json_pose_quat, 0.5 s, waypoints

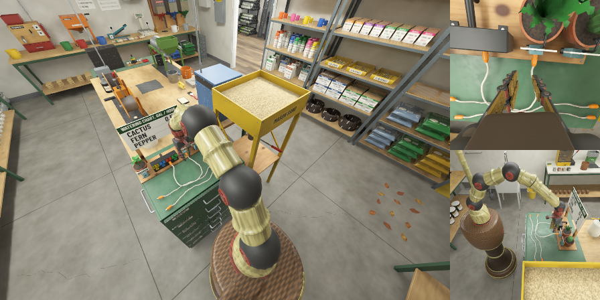R 715 -66 85, 0 0 -100, 13 -99 0, 34. Base. Camera 43 140 907, 50 -41 -76, -63 -77 0
{"arm": {"position": [0.715, -0.066, 0.085], "rotation": [0.000, -0.998, -0.063, 0.000], "gripper": 0.034}, "base": [0.000, 0.000, 0.000]}

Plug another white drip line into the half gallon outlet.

{"arm": {"position": [0.650, 0.052, 0.088], "rotation": [-0.002, -0.942, -0.336, 0.006]}}
